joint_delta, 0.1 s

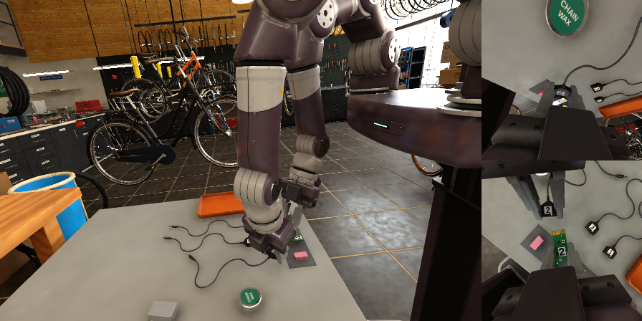R joints -37 41 55 95 -1 -38 -24, 332 20 54, 35 28 -89, 85 -50 18, 23. L joints -2 45 50 79 64 24 -8, 366 97 47, -11 -37 -92, 80 -59 14, 30. Torso joints 834. Camera 375 525 412, 10 -94 -32, -99 -8 -9

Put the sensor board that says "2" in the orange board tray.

R539496512510474483486490 L462567414518368469592490
